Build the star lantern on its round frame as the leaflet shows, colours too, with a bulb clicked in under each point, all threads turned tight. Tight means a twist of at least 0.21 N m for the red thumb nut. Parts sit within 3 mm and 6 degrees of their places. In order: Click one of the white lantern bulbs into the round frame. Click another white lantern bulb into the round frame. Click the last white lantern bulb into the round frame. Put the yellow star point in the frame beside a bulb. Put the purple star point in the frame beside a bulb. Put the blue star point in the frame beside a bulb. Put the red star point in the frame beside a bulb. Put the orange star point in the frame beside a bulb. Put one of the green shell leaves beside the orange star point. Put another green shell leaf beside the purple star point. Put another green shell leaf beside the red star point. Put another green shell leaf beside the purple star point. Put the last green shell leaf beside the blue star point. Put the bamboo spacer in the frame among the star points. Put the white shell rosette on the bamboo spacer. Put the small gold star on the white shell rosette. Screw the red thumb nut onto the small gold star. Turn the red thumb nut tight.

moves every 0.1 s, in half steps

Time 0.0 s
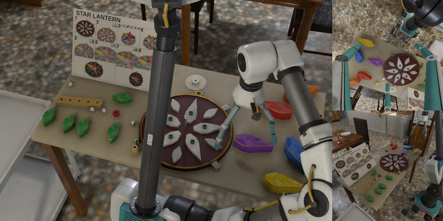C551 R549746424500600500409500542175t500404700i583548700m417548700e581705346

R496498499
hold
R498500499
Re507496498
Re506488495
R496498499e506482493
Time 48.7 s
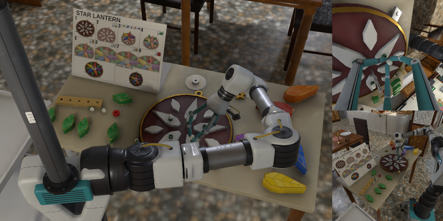C551 R517816468447580472429440463012t500490699i512506699m488506699e570737403

R499508498
R498510499
R498512499
R497512497
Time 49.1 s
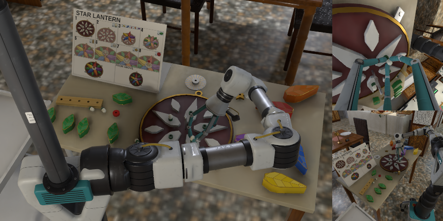C551 R517819469449582473427443462012t500490699i512506699m488506699e571737402

R497512497
R499508498
R499504498
hold
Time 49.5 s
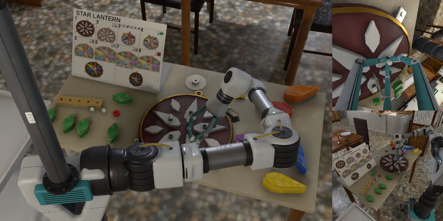C551 R517820469449582473428443462011t500491699i512506699m488506699e570737402

hold
hold
Ri495499499m505499499
Ri500499500m500500501
Rt500499500i501500500m499500500
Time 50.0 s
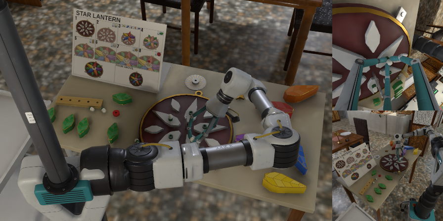C551 R517820469449582474427443462012t500491699i513506700m487507700e570737402

Rt500498500i501501500m499501499
Rt500497500i502502500m499501499
Rt500496501i502502500m498502500
Rt500490501i504503500m495503500
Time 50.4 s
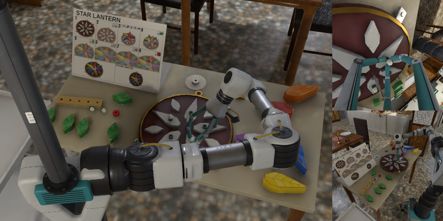C551 R517821468449582473427443462017t500488699i515508700m485508699e570737402

Rt500489501i502502500m497502500
Rt500494500
Rt500495501
R496492499505500491500t500495501
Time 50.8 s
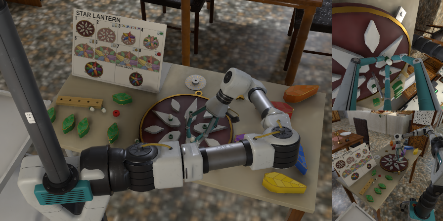C551 R517820468449582473427443462025t500482699i517510700m482510699e570737402

R491480495513500477500
R485464493519500464500t500502501i495497500m504498500
R484450491523500457500t500504500
R482450490525500453500t500505500i495497500m504498500
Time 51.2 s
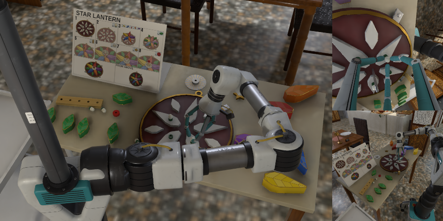C551 R516816468466593482418462457019t500483699i512507700m486508699e571735399

R482466490525500453500t500505500i495497500m504498500
R482484490525500453500t500505500i495497500m504498500
R482498490525500453500t500505500i495497500m504498500
R486502492522500461500t500505500i495497500m504498500
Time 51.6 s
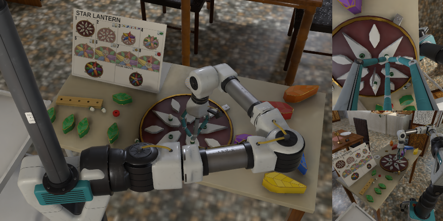C551 R515814468493600496412492454007t500489700i506504700m490505699e571734398

R489500495t500505500i495497500m504498500
Rt500505500m504498500
Rt500505500m504498500
Rt500505500m505497500
Rt500504498i494496497m505497498
